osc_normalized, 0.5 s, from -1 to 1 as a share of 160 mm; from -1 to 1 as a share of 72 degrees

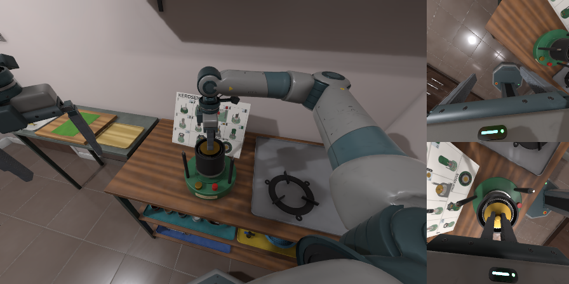R 556 -188 233, -1 1 -100, -95 33 1, 17. L 483 206 396, 0 0 -100, 20 -98 0, 128. Base. Camera 132 -31 689, 66 -27 -70, -37 -93 0

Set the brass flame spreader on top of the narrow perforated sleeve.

[0.002, 0.000, -0.073, 0.000, 0.000, 0.000, 1.00, 0.000, 0.000, 0.000, 0.000, 0.000, 0.000, -1.00, 0.000, 0.000, 0.000]
